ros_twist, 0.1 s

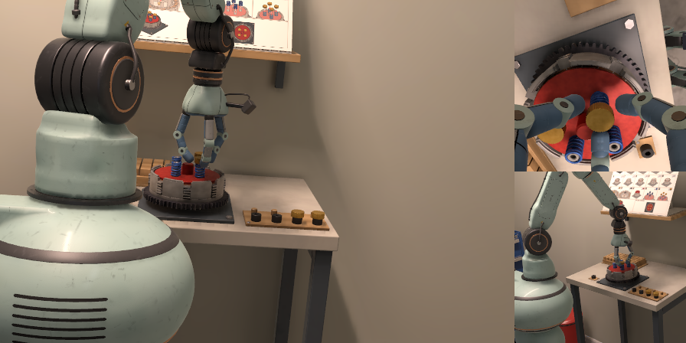R 345 -179 116, 0 0 -100, -66 75 0, 33, tips 0 -24 146, 21 12 147, -21 12 147. Base. Camera -1035 -135 431, 97 -11 -24, -9 -99 9

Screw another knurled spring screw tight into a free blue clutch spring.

twist: {linear: {x: 0.000, y: 0.000, z: 0.000}, angular: {x: 0.00, y: 0.00, z: 0.10}}
gripper: {position: 0.016}
thumb: {thumb_x: 0.000, thumb_y: -0.036, thumb_z: 0.001}
index: {index_x: 0.026, index_y: 0.013, index_z: -0.002}
middle: {middle_x: 0.000, middle_y: 0.000, middle_z: 0.000}
cmd_vel: {linear: {x: 0.000, y: 0.000}, angular: {z: 0.00}}
